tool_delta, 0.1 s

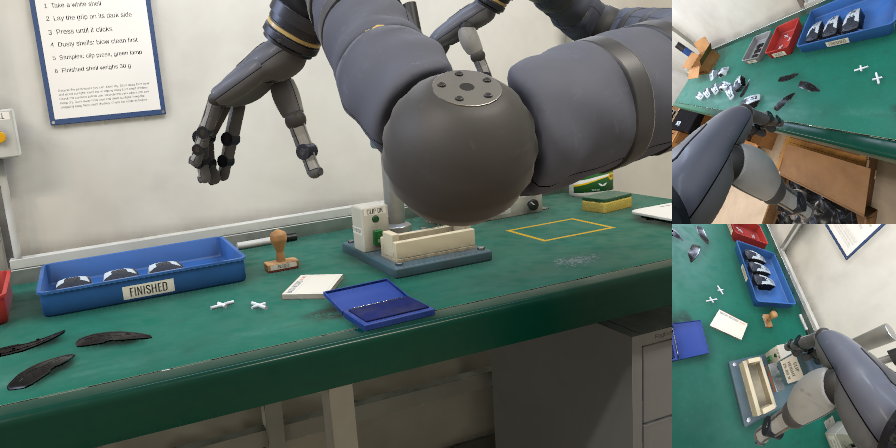R 186 25 1119, 0 100 0, -91 0 41, 96, tips 15 -12 123, 21 106 124, 4 106 125, -13 107 122, -28 104 102. L -85 81 745, 0 100 0, 91 0 -41, 96, tips 15 12 123, 21 -106 124, 4 -106 125, -13 -107 122, -28 -104 102. Camera 1076, -2 20 98, 100 9 0

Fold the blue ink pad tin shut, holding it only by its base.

hold
